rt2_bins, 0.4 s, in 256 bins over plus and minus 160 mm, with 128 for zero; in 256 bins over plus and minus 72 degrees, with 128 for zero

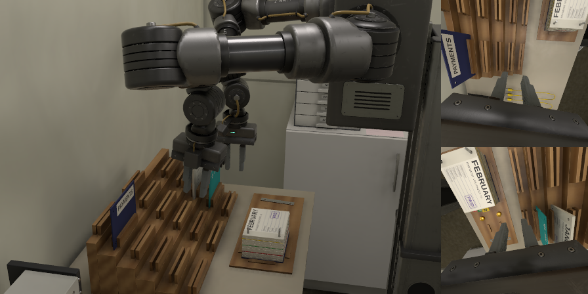R 379 -105 188, 1 1 -100, 100 1 1, 28. L 409 195 259, 13 -8 -99, -98 15 -14, 29. Base. Camera 101 1290 830, 21 -90 -38, -98 -22 0

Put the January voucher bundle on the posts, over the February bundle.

0 177 79 149 128 128 128 191 128 128 128 128 128 128 189 128 128 128
